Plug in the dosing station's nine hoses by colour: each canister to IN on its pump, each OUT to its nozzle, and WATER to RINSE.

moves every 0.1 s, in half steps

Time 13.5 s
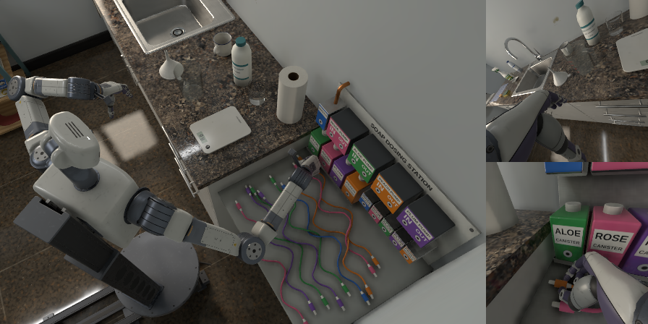C560 R550842443473580553589500546003t516534622i516561623m506543572r490540564l479540558e492813340 L367777473500600500454500411096t515512623i521394624m504394625r487393622l472396602e282758476

Rt498488503i498510503
Rt498490502l500500501
Rt498492501
Ri500503500
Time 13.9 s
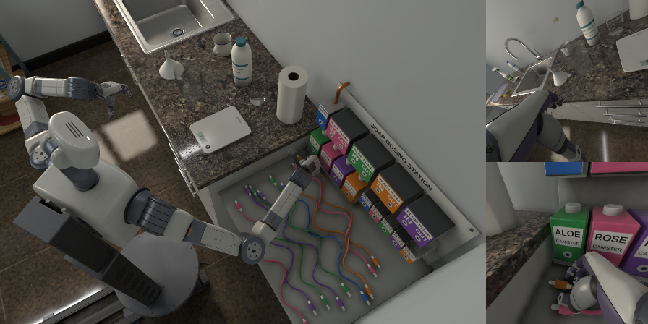C560 R550841443473580553589500546017t516524625i515569626m506543574r490540566l479539560e492813340 L367777473500600500454500411096t515512623i521394624m504394625r487393622l472396602e282758476

Rt498496500
Ri500502500
Rt497498500
R499506501499494501500t499505500i500494500
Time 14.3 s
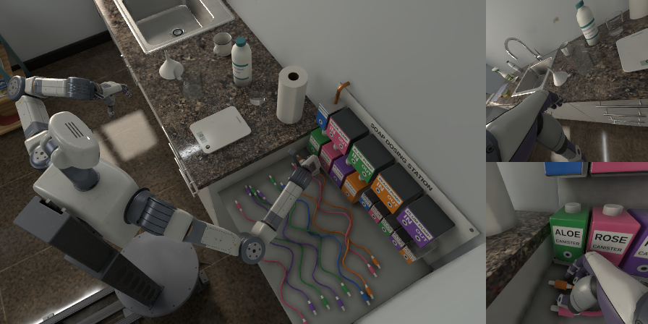C560 R550841443473580553589500546019t516523625i515571626m506543574r490540566l479539560e492813340 L367777473500600500454500411096t515512623i521394624m504394625r487393622l472396602e282758476

R500506503497484500500
R500506503497480500500t499506500i500493500
Rt499506499i500493499
Rt499506500i500493500
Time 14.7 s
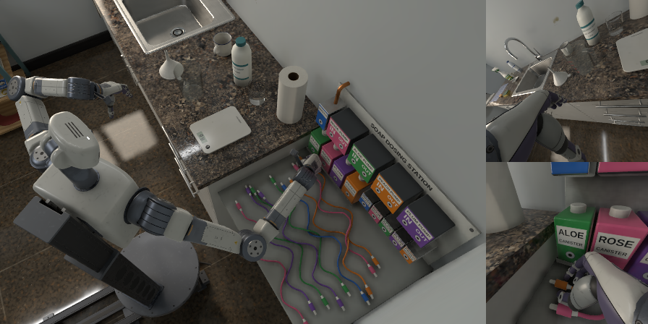C560 R550841443468581550584500554012t516527625i515566626m506543574r490540566l479539560e493812342 L367777473500600500454500411096t515512623i521394624m504394625r487393622l472396602e282758476

Ri500493500
Rt499504500i500494500
Rt499505499i501492499
Rt500502499i501495499
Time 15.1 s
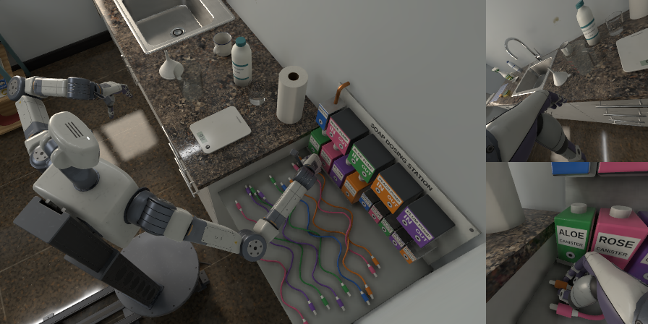C560 R550841443468581550584500554005t516532625i515560627m506543574r490540566l479539560e493812342 L367777473500600500454500411096t515512623i521394624m504394625r487393622l472396602e282758476

Rt500510497i502489496m500500498r500500499l500500499
R499494499497502500500t501517494i503482493m500500497r500500497l500500497
R499468499499504501500t502522492i504479491m500500497l501500497
R500456494500516506500t501518494i503482493m500500497r500500497
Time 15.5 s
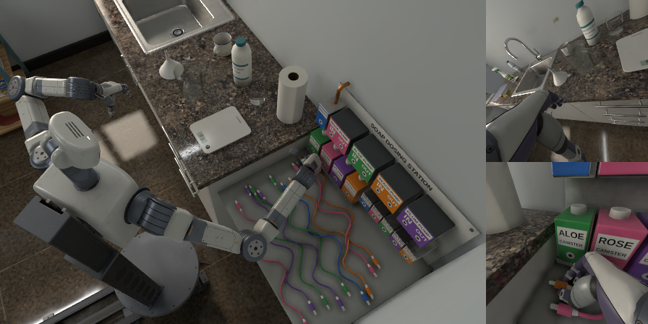C560 R550839443468581549585501553002t516533624i518558626m506543572r490540564l479539557e493811341 L368777473500600500454500411096t515512623i521394624m504394625r487393622l472396602e282758476

R502468486502534510500t501511497i500488496m500500497r500500497l501501497
R502492477502548515500t502509498i495490496m500500497
R507500471504554517500t504509498m500500497r500500497
R511502464502554518500m500500497r500500497l500500498
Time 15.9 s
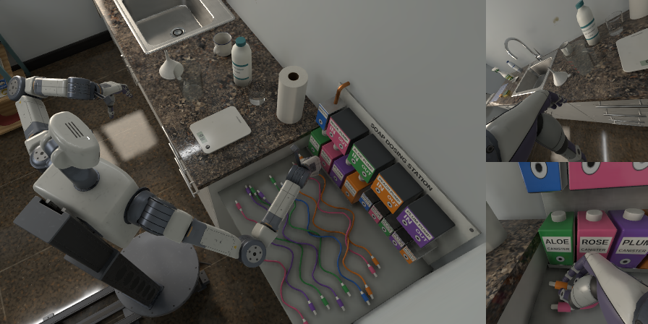C560 R551835439477578559596508527003t515532624i516558626m506544568r490540561l479540555e492812336 L367777473500600500454500411096t515512623i521394624m504394625r487393622l472396602e282758476

R513500455501554517500i501491497m500500497l500500498
R517500445501554517500m500500497r500501497l500500498e489510477
R521498438504554517500t502512497i501490497m500500497l500501498e489508477
R526496432504554517500t502511497i501491497
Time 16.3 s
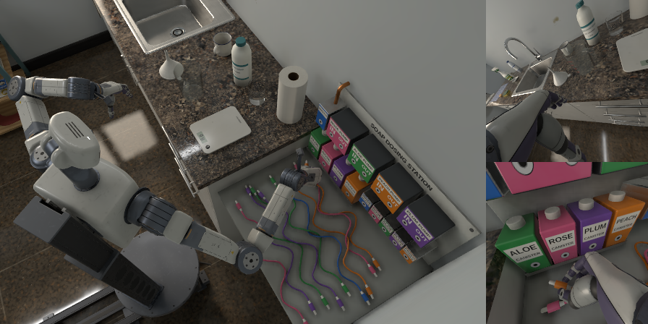C560 R554835429492574566597520489004t516532625i516558626m506544565r490541557l479540552e489814331 L367777473500600500454500411096t515512623i521394624m504394625r487393622l472396602e282758476

R530496427502554518500t502512497i502490497m500501498r499501499
R534494423501554517500t502511497i502489496l500501499
R538494419501554517500t502513496i502487495r499501499
R543492415501554517500t502515495i502485494r500502499
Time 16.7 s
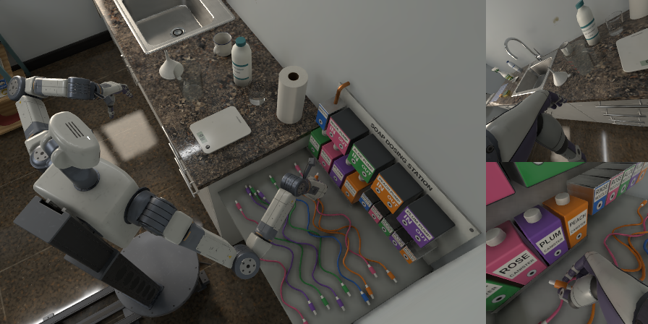C560 R562834413509573568583532455004t516533625i516558626m506545563r490542556l478542551e487815328 L367777473500600500454500411096t515512623i521394624m504394625r487393622l472396602e282758476

R548494417501554517500t502513496i502487496e507490498
R551494419501554517500t502511497i502489497
R550496426501552517500t501510497i502491497
R552498447501544514500i501490497
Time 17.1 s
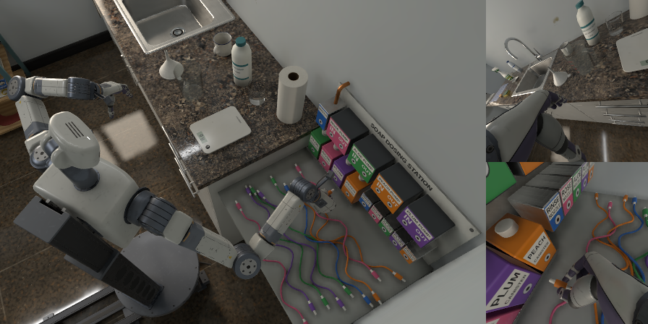C560 R570833398523574563560540431004t517533625i516558626m506545563r490543556l478542551e489814329 L367777473500600500454500411096t515512623i521394624m504394625r487393622l472396602e282758476

R557498481499528510500t499510497
R547500502499514504500
R524500506499506501500t500511497i502489496
Rt500513496i502487495
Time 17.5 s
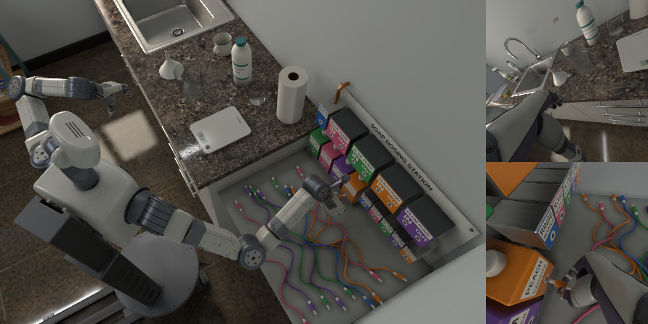C560 R581833394530575559544544422004t517533625i516558626m506545563r490543556l478542551e493810336 L368777473500600500454500411096t515512623i521394624m504394625r487393622l472396602e282758476

Rt500510497i502490496
hold
hold
Ri501490497
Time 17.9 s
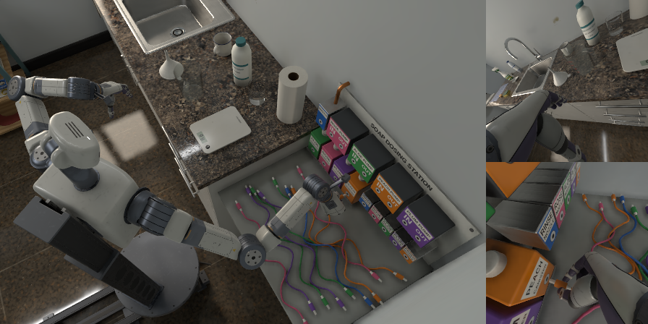C560 R581833394530576558544543421004t517533625i516558626m506545563r490543556l478542551e493810336 L367777473500600500454500411096t515512623i521394624m504394625r487393622l472396602e282758476

hold
hold
R501500499
R504500501
